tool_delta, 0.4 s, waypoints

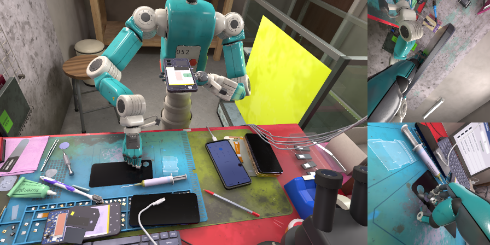R -79 518 376, 0 100 0, 16 0 -99, 8, tips 11 19 72, 11 44 73, 4 29 49, -7 26 43, -14 26 40. L 26 272 514, -47 -88 -7, 87 -47 14, 19, tips 33 -69 49, 18 -96 63, 2 -101 67, -12 -96 64, -26 -82 56. Camera 1273, 7 68 73, 100 -10 0

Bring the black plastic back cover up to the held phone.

R500500500500500500495t500505500i500495500m500500500r500500500l501500500 L500500501500500500501t499500500i500500500m500500501r500500500l499499496
